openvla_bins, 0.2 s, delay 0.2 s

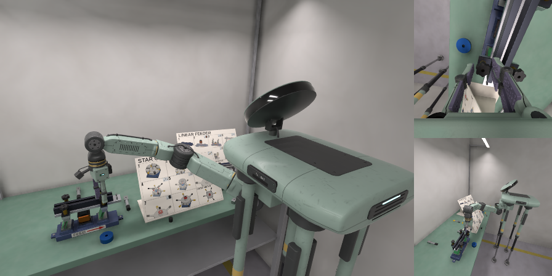R -440 246 940, -3 94 33, -65 -27 71, 37. Base. Camera 1580, 3 -94 -33

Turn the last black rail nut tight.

128 128 128 129 50 101 79 128 128 128
